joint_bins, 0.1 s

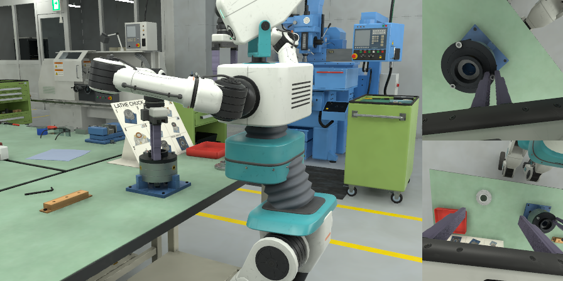R joints 144 55 -101 107 -49 112 -122, 325 -260 1173, 0 0 -100, 0 100 0, 128. L joints 104 32 -97 112 -80 86 -47, 393 100 932, 0 1 -100, -81 58 0, 12. Torso joints 324. Base. Camera -457 1191 1256, 49 -85 -20, -86 -50 0

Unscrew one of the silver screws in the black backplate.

128 128 128 128 128 128 128 255 131 128 125 128 130 126 174 0 128 128 128 128
